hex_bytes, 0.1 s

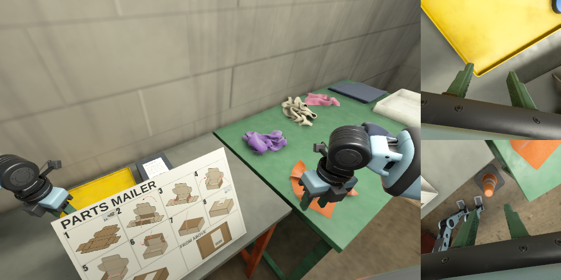R 281 469 288, 0 100 0, 99 0 17, 43. L -435 542 297, 6 100 6, 98 -5 -20, 56. Base. Head -10 40. Camera 635, 0 64 77, 100 0 0

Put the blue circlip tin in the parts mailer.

8008008008008008009B394388D8377DE8349B57DD800800800800800
